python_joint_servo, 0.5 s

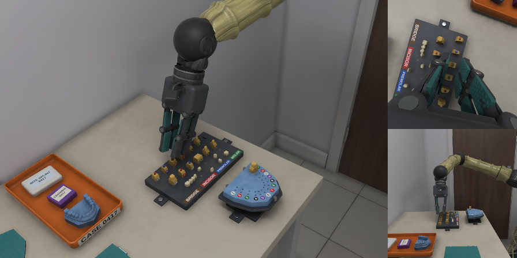R joints 128 55 50 104 -65 -56 -15, 781 -289 65, 24 30 -92, 79 -62 0, 21. Torso joints 441. Base. Camera 687 355 635, 6 -77 -63, -100 -3 -6
arm.servo_j([2.232, 0.957, 0.864, 1.809, -1.143, -0.976, -0.262])
arm.gripper.move(0.021)
torso.move(0.441)
base.move(0.000, 0.000, 0.000)

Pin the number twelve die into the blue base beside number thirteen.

arm.servo_j([2.216, 0.952, 0.848, 1.814, -1.163, -0.947, -0.267])
